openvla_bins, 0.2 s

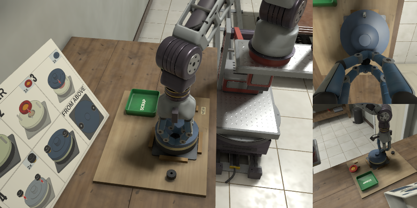R 50 86 839, 1 74 68, 99 9 -10, 0, tips 20 2 141, 18 5 146, -18 5 145, -18 -3 143. Base. Camera 720, 0 -74 -67

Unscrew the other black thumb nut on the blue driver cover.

128 128 128 128 64 68 0 128 128 128 128 128 127 128 128 128 128 128 128 128 128 128
